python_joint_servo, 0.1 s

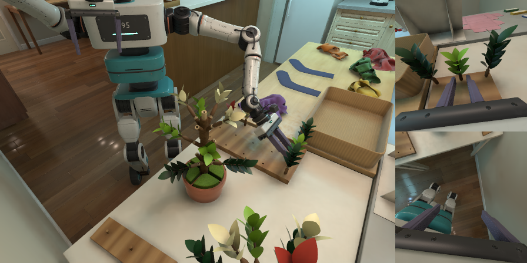R joints 129 20 -88 105 -45 104 -112, 285 -75 428, -9 -17 -98, 36 -92 12, 128. L joints 64 69 -101 82 16 -47 107, 544 626 60, 56 56 -62, 71 -71 0, 32. Torso joints 373. Base. Camera 1103 203 694, -76 7 -65, 11 99 -2
right.servo_j([2.256, 0.352, -1.537, 1.840, -0.790, 1.820, -1.963])
right.gripper.move(0.128)
left.servo_j([1.117, 1.212, -1.762, 1.427, 0.283, -0.822, 1.870])
left.gripper.move(0.032)
torso.move(0.373)
base.move(0.000, 0.000, 0.000)

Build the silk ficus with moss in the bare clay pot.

left.servo_j([1.102, 1.177, -1.760, 1.348, 0.287, -0.776, 1.868])
